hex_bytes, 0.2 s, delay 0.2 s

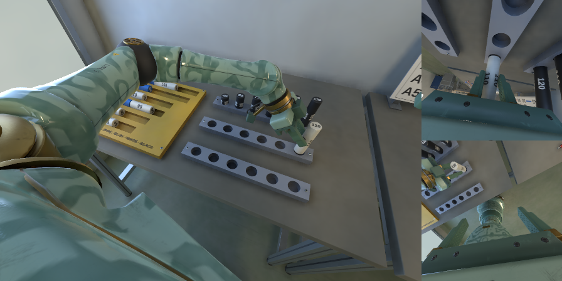R 272 115 111, 0 100 0, 79 0 -61, 110. L 258 392 317, 64 71 -28, 40 0 92, 29. Base. Head 38 52. Camera 470, 0 79 62, 100 0 0

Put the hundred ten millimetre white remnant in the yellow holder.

8008008008008008000009708546507F99BD7FCFFF800800800800800
